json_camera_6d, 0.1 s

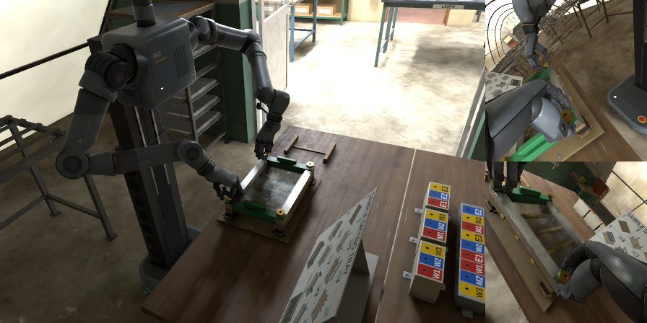R -48 123 1227, 6 83 55, 99 1 -12, 28, tips 18 25 123, 26 69 125, 6 68 124, -13 42 57. L 88 -34 1439, 6 81 58, 50 -53 69, 29, tips 16 -25 123, 26 -73 126, 6 -68 124, -14 -43 56. Base. Camera 893, -6 -82 -57
{"right": {"position": [-0.048, 0.123, 1.227], "rotation": [0.104, -0.556, 0.825, 0.993, 0.008, -0.119], "gripper": 0.028, "thumb": [0.018, 0.025, 0.123], "index": [0.026, 0.069, 0.125], "middle": [0.006, 0.068, 0.124], "ring": [-0.013, 0.042, 0.057]}, "left": {"position": [0.088, -0.034, 1.439], "rotation": [-0.863, -0.250, 0.439, 0.502, -0.527, 0.686], "gripper": 0.029, "thumb": [0.016, -0.025, 0.123], "index": [0.026, -0.073, 0.126], "middle": [0.006, -0.068, 0.124], "ring": [-0.014, -0.043, 0.056]}, "base": [0.000, 0.000, 0.000]}

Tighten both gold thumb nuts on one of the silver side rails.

{"right": {"position": [-0.047, 0.121, 1.228], "rotation": [-0.334, -0.513, 0.791, 0.940, -0.236, 0.245], "gripper": 0.029, "thumb": [0.017, 0.024, 0.123], "index": [0.025, 0.069, 0.124], "middle": [0.006, 0.069, 0.125], "ring": [-0.013, 0.041, 0.062]}, "left": {"position": [0.087, -0.033, 1.438], "rotation": [-0.993, -0.019, 0.119, 0.108, -0.580, 0.807], "gripper": 0.029, "thumb": [0.017, -0.024, 0.123], "index": [0.026, -0.072, 0.126], "middle": [0.006, -0.067, 0.124], "ring": [-0.013, -0.043, 0.056]}, "base": [0.000, 0.000, 0.000]}
